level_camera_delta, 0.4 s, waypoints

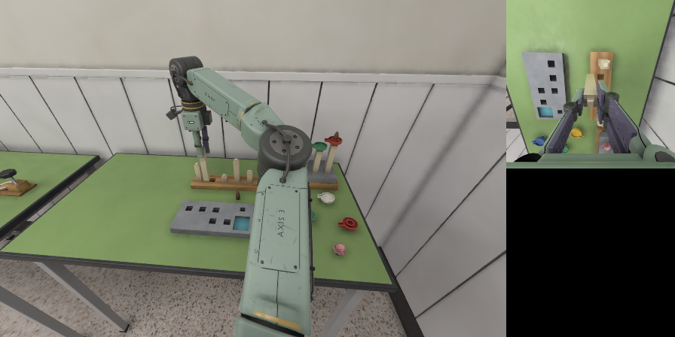R -175 350 579, 0 100 1, 6 -1 100, 19. Base. Camera 529, 0 59 81, 100 0 0

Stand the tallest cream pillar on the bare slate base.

R470497410499502500491 B500500500
